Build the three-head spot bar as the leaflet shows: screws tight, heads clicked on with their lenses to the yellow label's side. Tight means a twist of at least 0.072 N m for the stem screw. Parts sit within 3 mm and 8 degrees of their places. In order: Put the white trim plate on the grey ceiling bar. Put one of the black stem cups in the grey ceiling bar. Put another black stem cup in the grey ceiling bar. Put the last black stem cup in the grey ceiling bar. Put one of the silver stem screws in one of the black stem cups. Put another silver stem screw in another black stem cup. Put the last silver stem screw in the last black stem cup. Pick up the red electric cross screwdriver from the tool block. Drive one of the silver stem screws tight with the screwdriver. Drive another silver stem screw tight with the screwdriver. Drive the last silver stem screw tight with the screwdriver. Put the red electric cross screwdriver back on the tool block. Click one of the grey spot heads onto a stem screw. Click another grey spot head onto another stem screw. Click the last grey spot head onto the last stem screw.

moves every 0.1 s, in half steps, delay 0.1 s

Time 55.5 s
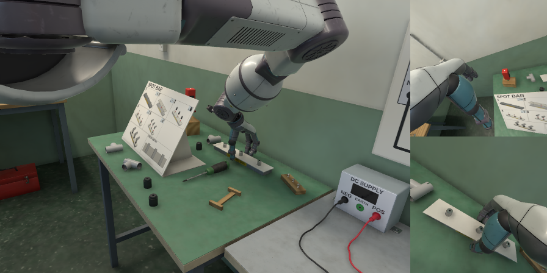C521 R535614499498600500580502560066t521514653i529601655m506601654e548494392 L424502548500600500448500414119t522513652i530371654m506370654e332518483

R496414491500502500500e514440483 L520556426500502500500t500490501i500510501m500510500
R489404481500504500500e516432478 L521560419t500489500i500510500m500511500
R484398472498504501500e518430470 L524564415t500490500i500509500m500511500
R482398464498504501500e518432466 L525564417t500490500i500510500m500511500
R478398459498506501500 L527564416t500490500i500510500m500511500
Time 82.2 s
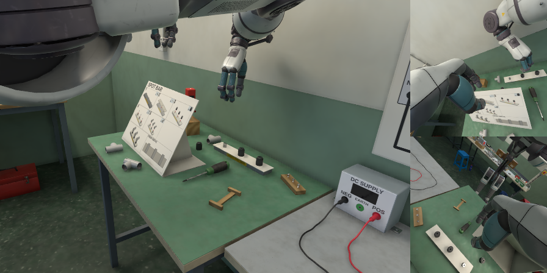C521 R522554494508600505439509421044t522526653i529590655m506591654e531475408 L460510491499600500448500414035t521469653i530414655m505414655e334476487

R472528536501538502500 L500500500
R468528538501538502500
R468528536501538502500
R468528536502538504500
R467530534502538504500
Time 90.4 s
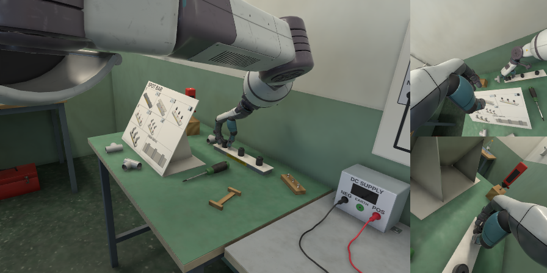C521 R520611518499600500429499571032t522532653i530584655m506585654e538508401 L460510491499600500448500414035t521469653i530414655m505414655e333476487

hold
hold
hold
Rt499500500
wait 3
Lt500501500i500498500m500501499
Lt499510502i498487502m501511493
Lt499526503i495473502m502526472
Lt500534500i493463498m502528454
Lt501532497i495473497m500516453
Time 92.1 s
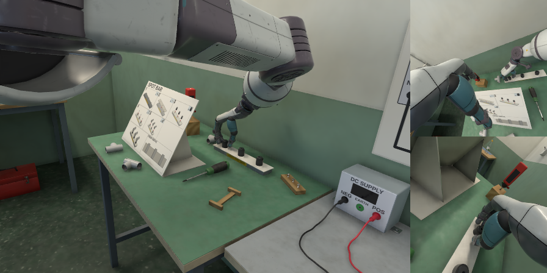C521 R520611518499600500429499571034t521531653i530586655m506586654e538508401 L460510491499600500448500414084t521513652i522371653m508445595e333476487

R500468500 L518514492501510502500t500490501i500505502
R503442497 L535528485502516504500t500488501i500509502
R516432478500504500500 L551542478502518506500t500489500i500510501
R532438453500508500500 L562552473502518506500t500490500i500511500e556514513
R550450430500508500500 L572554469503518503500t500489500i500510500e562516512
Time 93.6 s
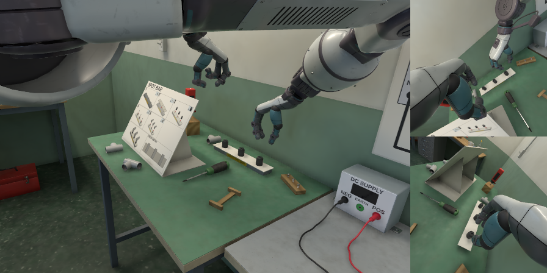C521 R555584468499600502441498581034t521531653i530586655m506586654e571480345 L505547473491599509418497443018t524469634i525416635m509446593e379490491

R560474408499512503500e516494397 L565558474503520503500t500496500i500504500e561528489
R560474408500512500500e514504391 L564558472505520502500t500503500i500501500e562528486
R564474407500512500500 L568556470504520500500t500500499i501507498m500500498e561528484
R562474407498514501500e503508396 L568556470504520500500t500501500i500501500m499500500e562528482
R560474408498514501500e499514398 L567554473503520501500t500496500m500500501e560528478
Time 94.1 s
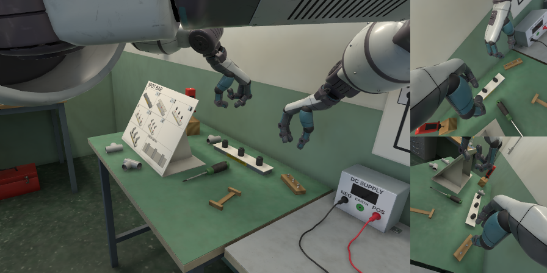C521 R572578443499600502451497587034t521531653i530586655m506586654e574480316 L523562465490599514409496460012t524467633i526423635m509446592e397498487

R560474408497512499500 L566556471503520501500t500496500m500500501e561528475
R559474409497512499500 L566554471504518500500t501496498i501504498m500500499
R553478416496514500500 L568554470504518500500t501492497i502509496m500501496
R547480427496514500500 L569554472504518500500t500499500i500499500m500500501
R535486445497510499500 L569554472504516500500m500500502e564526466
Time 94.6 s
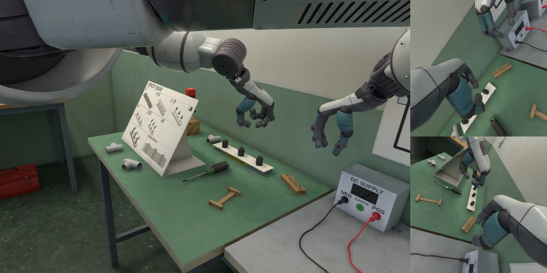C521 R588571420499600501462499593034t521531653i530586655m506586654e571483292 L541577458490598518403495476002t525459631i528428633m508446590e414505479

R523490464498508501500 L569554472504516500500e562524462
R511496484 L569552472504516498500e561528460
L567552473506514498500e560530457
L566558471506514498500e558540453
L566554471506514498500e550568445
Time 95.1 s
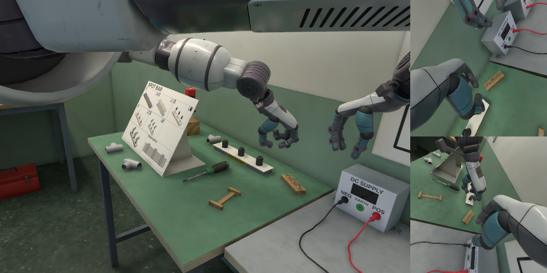C521 R592569413499600500467500594034t521531653i530586655m506586654e570483288 L560591450492597524401494490007t524462633i526422635m508446593e431513467

L563560470504516500500e543592438
L558562473504516500500e541574439
L550560478506514498500e535554445
L539552485506512498500e524552450
L520548491504510498500e513546464
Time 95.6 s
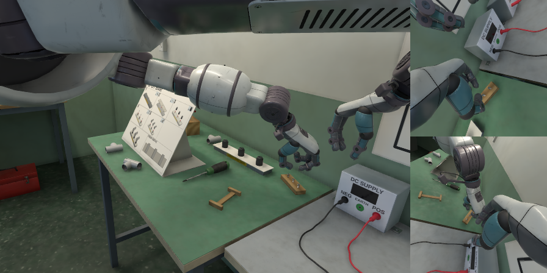C521 R592569413499600500467500594034t521531653i530586655m506586654e570483288 L575606443495596528400494503008t524462633i526422635m508446593e442531452

L510536498504508498500
L503518503
hold
hold
hold
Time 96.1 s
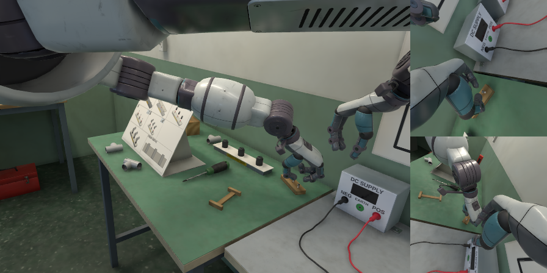C521 R592569413499600500467500594034t521531653i530586655m506586654e570483288 L578613443497595530400494508008t524462633i526422635m508446593e443534449

L500510500
L500520500
L500522500
L502518499
L501516497
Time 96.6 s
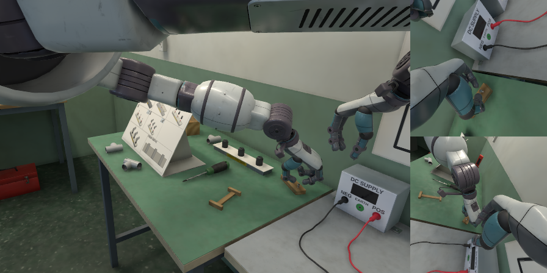C521 R592569413499600500467500594034t521531653i530586655m506586654e570483288 L578616443497595530400494508008t524462633i526422635m508446593e444536447

L499514498
hold
hold
Lt500497501i500501501
Lt500494501i500504501
hold
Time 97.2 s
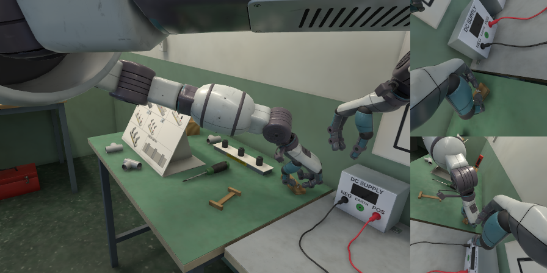C521 R592569413499600500467500594034t521531653i530586655m506586654e570483288 L578618442497595530400495508006t524460633i526422635m508446593e444537447

Lt500496500i501505500
Lt500497500i501505500
Li501505500
Lt500497499i500505500
Lt500500498i500500499m500500499
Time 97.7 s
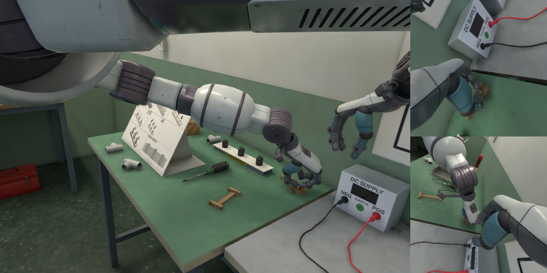C521 R592569413499600500467500594034t521531653i530586655m506586654e570483288 L578618442497595530400495508000t524455634i527429636m508446593e444537447

Lm500500497
Lm500500496
Lt500499500i500501500
Lm500500498
hold
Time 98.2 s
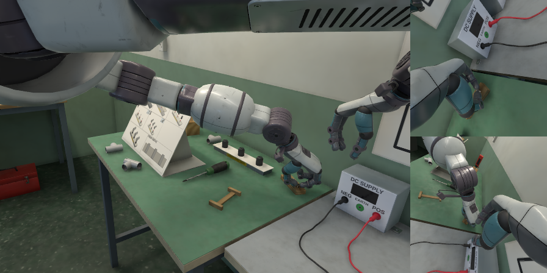C521 R592569413499600500467500594034t521531653i530586655m506586654e570483288 L578619442497595530400495508000t524456633i527429635m508446589e443537447

Lm500500499
L500494500
L500486500
L501480502
L501478502
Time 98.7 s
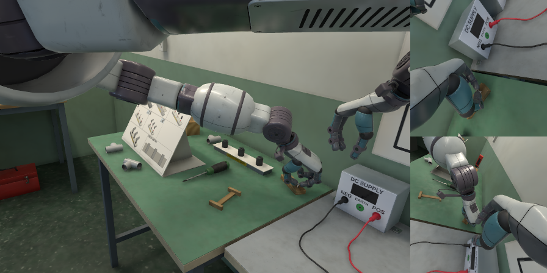C521 R592569413499600500467500594034t521531653i530586655m506586654e570483288 L578617442497595530400495508000t524456633i527429635m508446588e443536448

L495474504499494498500
L487470510498488496500e482488523
L469476529500480491500e464496538
L454484544502474488500e446508545
L441494554502470488500e437518545
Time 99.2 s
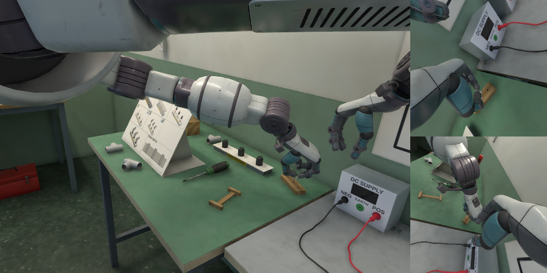C521 R592569413499600500467500594034t521531653i530586655m506586654e570483288 L573610447498595530400499497000t524456633i527429635m508446588e436535455

L439494559500468491500e441518539
L444488557502466495500e452512530
L453484553501464497500e468506521
L462478549502464499500e482498514
L469474549501464502500
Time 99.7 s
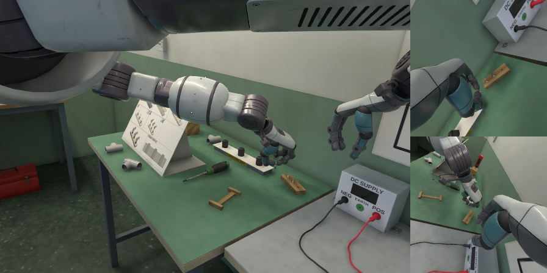C521 R592569413499600500467500594034t521531653i530586655m506586654e570483288 L559606461496596529406506466000t524456633i527429635m508446588e424538463

L472474547499464503500
L477478547499464503500
R500500500 L482488545499466503500
L487502541499470503500
L492516532499476503500
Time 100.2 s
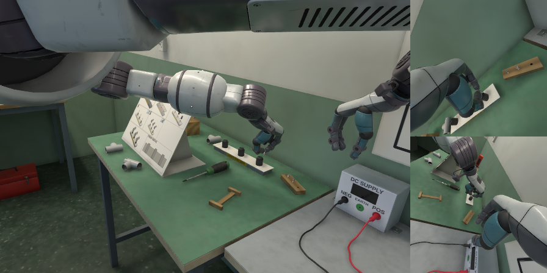C521 R592569413499600500467500594034t521531653i530586655m506586654e570483288 L552601474486596525421505438000t524456633i527429635m508446588e424538463

L497524523501484502500
L498518512502492499500
Le504496498
L500500500
hold
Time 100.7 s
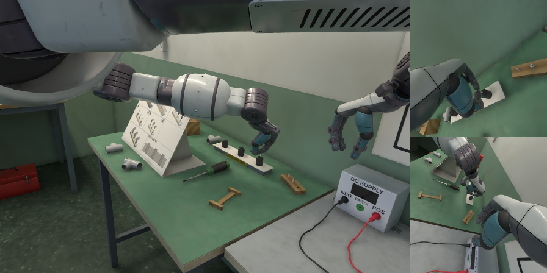C521 R592569413499600500467500594034t521531653i530586655m506586654e570483288 L551605478483596523428505431000t524456633i527429635m508446588e426538461

hold
hold
L502504504498500501500
L499510507496500502500
L499510507
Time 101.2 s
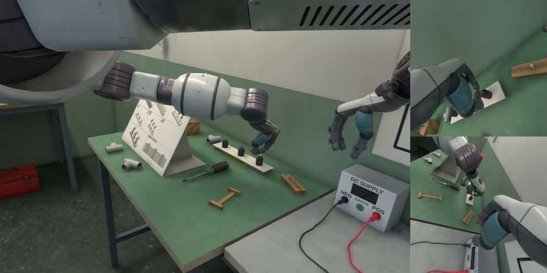C521 R592569413499600500467500594034t521531653i530586655m506586654e570483288 L551606478483596523428504431000t524456633i527429635m508446588e426539461

L500506504
L500504504
L500504504
L501504502
L501504497
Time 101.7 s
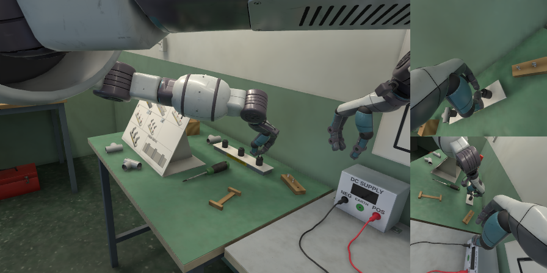C521 R592569413499600500467500594034t521531653i530586655m506586654e570483288 L551607480483596522428503431000t524456633i527429635m508446588e426539460

hold
hold
hold
L500504500
L500510500
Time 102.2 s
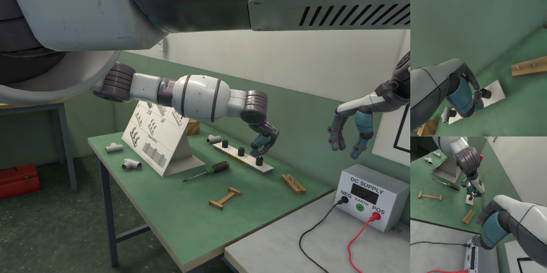C521 R592569413499600500467500594034t521531653i530586655m506586654e570483288 L551608479483596522428503431000t524456633i527429635m508446588e426539460

hold
L500502500t500501500i500499500
hold
Lt500502500i500498500
hold
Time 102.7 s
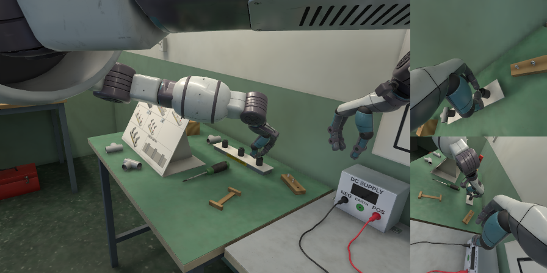C521 R592569413499600500467500594034t521531653i530586655m506586654e570483288 L551609479483596522428503431000t524456633i527428635m508446588e426540460

Lt500503500i499496500m500500501
Lm500500502
Lm500500503
Lm500500503
hold
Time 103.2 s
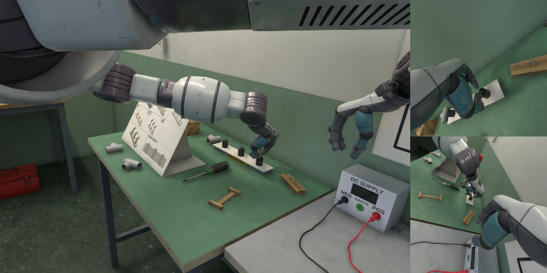C521 R592569413499600500467500594034t521531653i530586655m506586654e570483288 L551609479483596522428503431005t524460633i526424635m508446592e426540460

Lm500500502
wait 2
Rt500498500i500502500m500499500
Rt500489502i498513502m500490495
Rt500475502i495528502m501477475
Rt501465500i494533500m502471452
Rt501467497i494529496m502481450
Rt500478497i496517496m501493467
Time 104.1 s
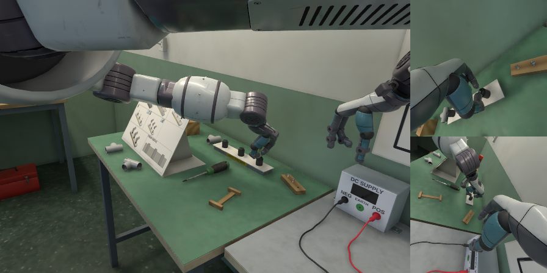C521 R592569413499600500467500594065t521502655i525618656m507557617e570483288 L551609479483596522428503431005t524460633i526424635m508446593e426540460

hold
Rt500496499m500500495
hold
hold
hold
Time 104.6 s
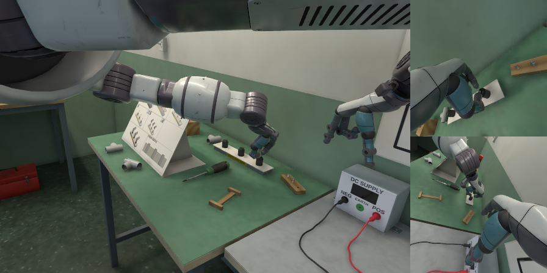C521 R592569413499600500467500594086t521486652i522629653m508555593e570483288 L551609479483596522428503431005t524460633i526424635m508446593e426540460

hold
hold
R496500511502512504500t500508502i500491502 L498472501499502498500
R491502524504522509500t500511502i500487502 L494440501497504499500
R482502538509526516500t500513501i500486501 L480416504497506499500e470464541
R475506552511526521500t500512500i500489500 L461414506495510498500e451464552
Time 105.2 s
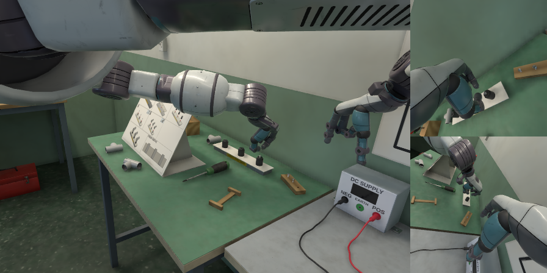C521 R590569418493600503479495598068t522497654i522616655m508555593e570483289 L549598479485596521426503433004t524460633i526424635m508446593e423536465

R473508558516524526500t500509500i500490500 L445412509494514496500e431468556
R473506562517522525500t500509500i500490498 L433412512495514498500e419468555
R474512560519524524500t500509499i500489492 L425418513493514499500e416470552
R472514556521526524500t500510494i502490487 L422424512493514499500e413472546
R473514553522526521500t501510488i503491483 L420424513493512499500e412468543
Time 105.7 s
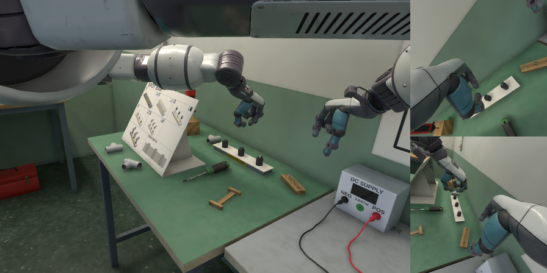C521 R581572435473594521504479598044t522512652i522598647m508555593e572487295 L532576482491598519418503443004t524460633i526424635m508446593e401528479

R474514551521528517500t502510484i503491488 L418424512493512499500
R474518546519530514500t502507486i502491494 L416426513491514500500
R475518542520532511500t501507491i501490499 L417426514491514500500
R478518536518536507500t500508496i501490500 L417426514491514500500
R482518528514538503500t500510498i500495500 L418426512493514499500e415462520
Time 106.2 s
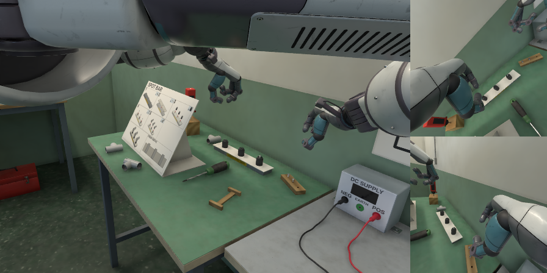C521 R575576448470585544534466588022t524526634i526583635m508555593e572492298 L510556485495599514412502453004t524460633i526424635m508446593e377520487

R482516523511538500500i500495500e503488523 L418424512494512501500e416458517
R484518518507538497500t500506500e502500521 L418424512492512501500e418460512
R488522512505538496500t500504500i500499500e502514519 L419428514491514500500e416466508
R491520508502540495500t500501499i501495498m500500499e504514524 L419426514491514500500e417464505
R492520506499540494500t500498500i500499500m501500500 L417426514492514501500
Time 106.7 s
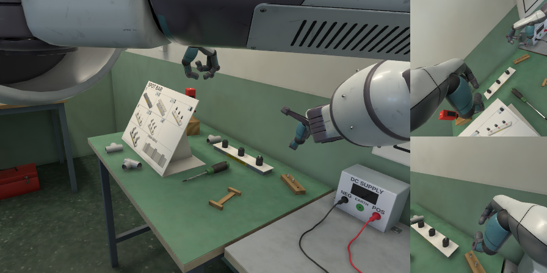C521 R572580453489582557561460568010t524536633i526578635m508555593e573492304 L489536487498599510406502465004t524460633i526424635m508446593e355510489

R492518506497538493500t500501500 L419426514492514501500
R493518505494538492500t500501500i500500501e503516547 L419424514491514500500
R494518502491538493500t501506498i501495498m500500497e502522549 L419426514491514500500
R496518500489538494500t500502500i500501500m499500500e501516556 L425432513491514500500
R496518500489538494500e500510565 L435442511492514501500
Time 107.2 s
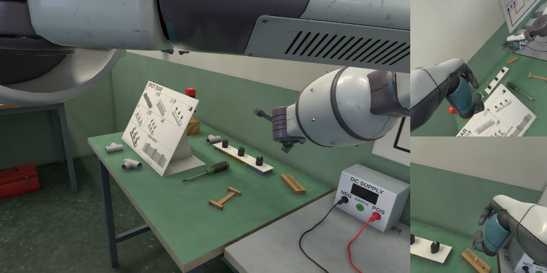C521 R571585453512585552579460546006t525538632i527575634m509554591e574496316 L467517490500600504403501477004t524460633i526424635m508446593e335502488

R497516499487538495500e499508572 L452456510494512501500
R497518499484538498500e497508573 L470474506494510501500
R500518500482536499500e495506574 L487488506494506502500
R503514501482536499500e492504576
R504518498481536502500e490506572
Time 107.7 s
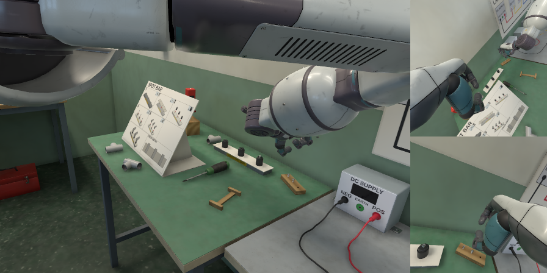C521 R572590452528590534590463522008t524538633i526578635m508554593e573498333 L460510491499600500401499485004t524460633i526424635m508446593e330500487

R502514499480536504500e488506568 L500500500500500500500
R502516499479534507500e487506565
R504516498478532510500e485506561
R504514500479532511500e485504557
R504516500478530514500
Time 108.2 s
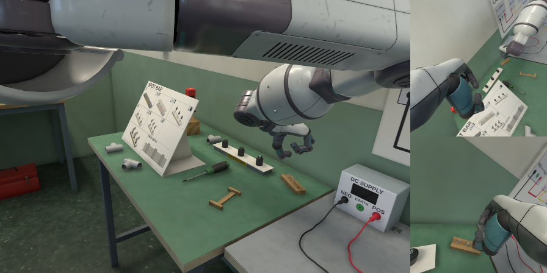C521 R573594450527596509596472499008t524538633i526578635m508554593e569500349 L460510491499600500401499485004t524460633i526424635m508446593e330500486

R504516500478528519500e486500552
R507516501478526520500e486494548
R507516501479526522500e486500543
R505520502480524524500e486510537
R506524504483522525500e485516535
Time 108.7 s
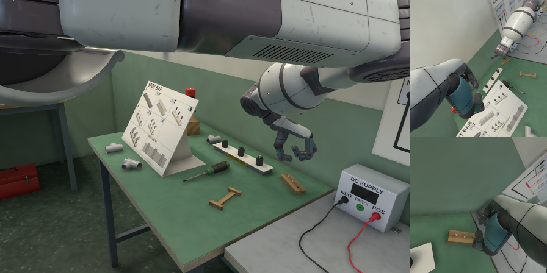C521 R573600449508599486597489480008t524538633i526578635m508554593e565501360 L460510491499600500401499485004t524460633i526424635m508446593e330500487

R508530503485522526500
R505540502486524523500
R504544500489524520500
R503542501493520514500
R503536501497516508500
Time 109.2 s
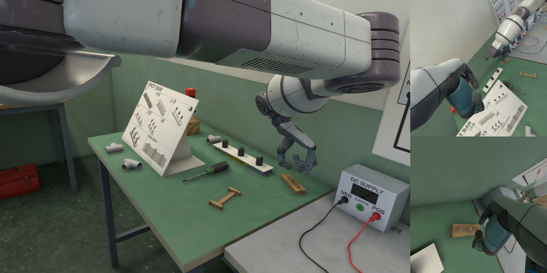C521 R574610449484596476591505460008t524538633i526578635m508554593e561509368 L460510492499600500401499485004t524460633i526424635m508446593e330500486

R500522500499508503500
hold
hold
hold
R500512500
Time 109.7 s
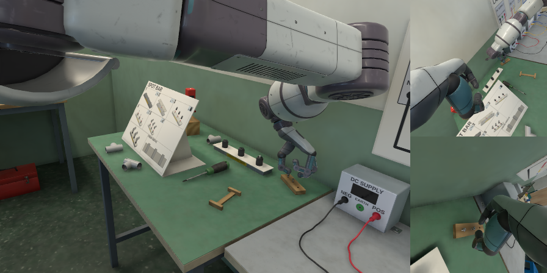C521 R574612449482595476590506457008t524538633i526578635m508554593e560511370 L460510491499600500401499485004t524460633i526424635m508446593e330500486

R500522500
R500524500e495506509
R501516502
R501512502
R499514498
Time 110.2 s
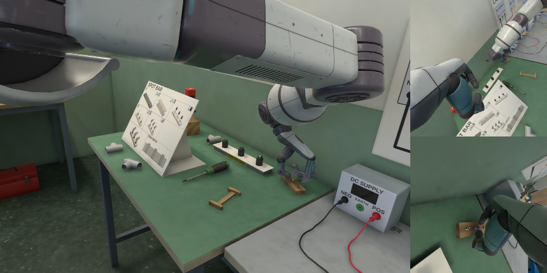C521 R574617449482595476590505457008t524538633i526578635m508554593e559513371 L460510491499600500401499485004t524460633i526424635m508446593e330500486

hold
R500504500
Rt500501500i500499500
Rt500504500i500496500
Ri500496501
Rt500504500i501496501
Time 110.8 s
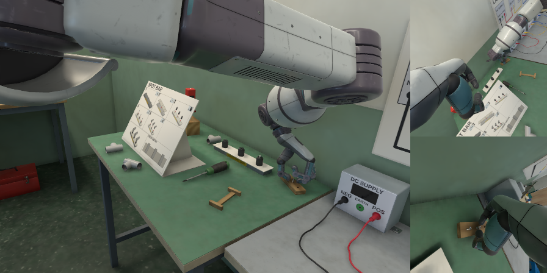C521 R574618449483595476590505456004t524541633i527575635m508554593e559513371 L460510491499600500401499485004t524460633i526424635m508446593e330500486

R500502500500500500500t500503500i501496501
Rt500503500i501496501
Rt500503500i500496500
Rt500504500i500501500
Rt500499500i499500500
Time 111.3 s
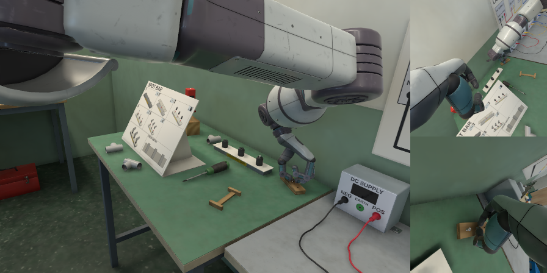C521 R574618449483596476590505456000t524544633i527571635m508554593e559513371 L460510491499600500401499485004t524460633i526424635m508446593e330500486

Rt500500499i500499500m500500498
Rt500499499m500500497
Rm501500497
Rm500500497
Rm500500498
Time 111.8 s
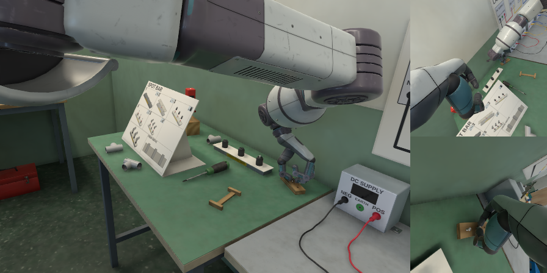C521 R574618449483596476590505456000t524544633i527571635m509555589e559513371 L460510491499600500401499485004t524460633i526424635m508446593e330500486

hold
R498502501t500501500
R498494501
R498486501
R501480502i500498500
R500476500
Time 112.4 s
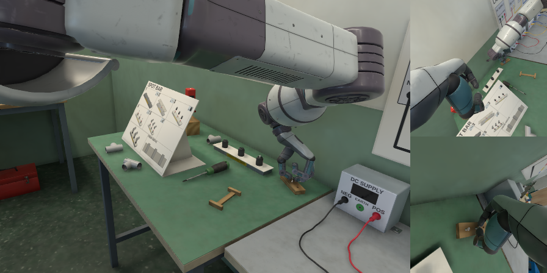C521 R574616450483596476590505457000t524544633i527571635m508555588e559512371 L460510491499600500401499485004t524460633i526424635m508446593e330500486

R497466503500498500500
R491456510499496498500t500502500
R476448530499492498500e495472519
R458448553499488498500e484472539
R442458573498486496500e472482560
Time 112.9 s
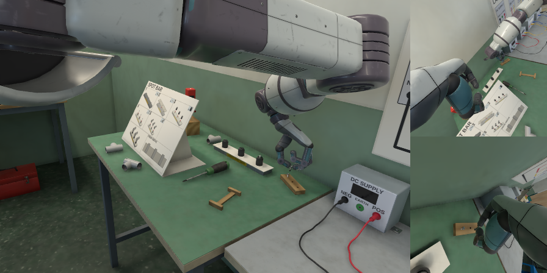C521 R569604456485596475592504462000t524544633i527570636m508555588e559506373 L460510491499600500401499485004t524460633i526424635m508446593e330500486

R435476581497486497500e459494572
R432484584497484497500e452498575
R434482588500484496500e448498575
R430486585500486496500e443500575
R430488585500486496500e441502574
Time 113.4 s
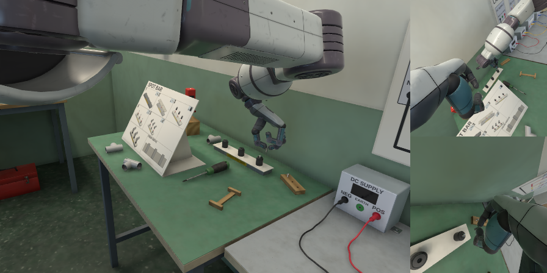C521 R551598478492596472597500475000t524544633i527570636m508555588e546505393 L460510491499600500401499485004t524460633i526424635m508446593e330500486

R430488585500484496500e435500572
R432490584500484496500e432502569
R441506576500484496500e432510560
R451530558500484496500e440522548
R474542531501488497500e465524524
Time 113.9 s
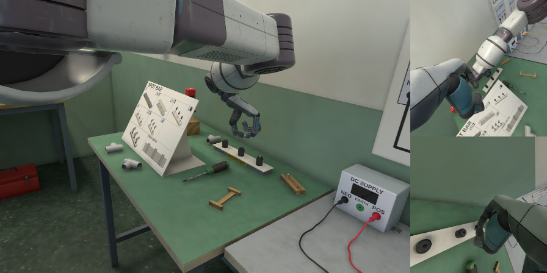C521 R535599498500596470599497489000t524544633i527570636m508555588e528508410 L460510492499600500401499485004t524460633i526424635m508446593e330500486

R496540506503494497500
R507528495
hold
hold
hold
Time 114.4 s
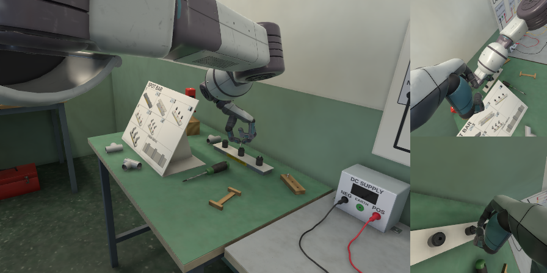C521 R535605499502596472600495491000t524544633i527570636m508555588e526511411 L460510491499600500401499485004t524460633i526424635m508446593e330500486

hold
hold
R503504497499500494500
R507508495500500489500
R504510494499500492500
